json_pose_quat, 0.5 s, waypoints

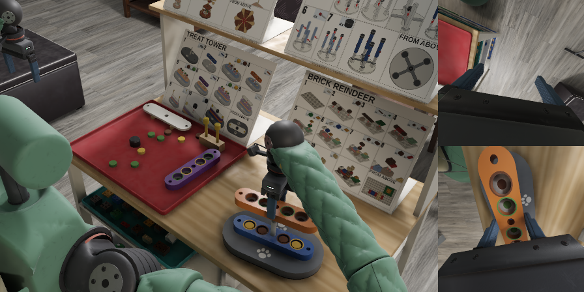R 467 -403 151, 0 0 -100, 100 3 0, 54. L 517 551 227, 0 0 -100, 0 100 0, 110. Camera -339 -710 989, 68 41 -61, 52 -86 1
{"right": {"position": [0.467, -0.403, 0.151], "rotation": [0.001, -0.695, -0.719, 0.002], "gripper": 0.054}, "left": {"position": [0.517, 0.551, 0.227], "rotation": [0.001, 0.000, -1.000, -0.001], "gripper": 0.110}}

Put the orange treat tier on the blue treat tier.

{"right": {"position": [0.466, -0.403, 0.092], "rotation": [0.002, -0.695, -0.719, 0.002], "gripper": 0.040}, "left": {"position": [0.517, 0.550, 0.227], "rotation": [0.001, 0.000, -1.000, -0.002]}}
